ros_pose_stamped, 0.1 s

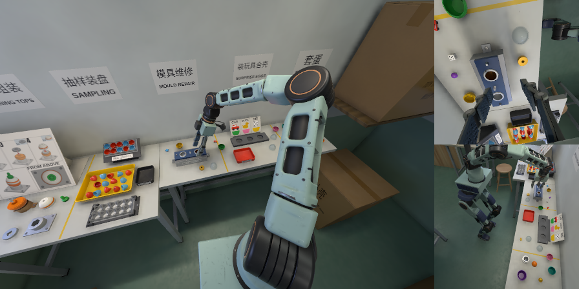R 537 149 919, -6 36 -93, -98 -19 -1, 64. Base. Head -9 46. Camera 0 123 1495, 69 -10 -72, -15 -99 0
pose: {position: {x: 0.5373, y: 0.1487, z: 0.9189}, orientation: {x: -0.758, y: 0.625, z: 0.140, w: 0.125}}
gripper: {position: 0.0638}
base: {forward: 0.0000, left: 0.0000, turn_left: 0.000}
head: {pan: -0.148, tilt: 0.805}

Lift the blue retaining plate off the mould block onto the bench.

pose: {position: {x: 0.5577, y: 0.1534, z: 0.9237}, orientation: {x: -0.728, y: 0.635, z: 0.191, w: 0.173}}
gripper: {position: 0.0663}
base: {forward: -0.0001, left: 0.0000, turn_left: 0.000}
head: {pan: -0.146, tilt: 0.805}
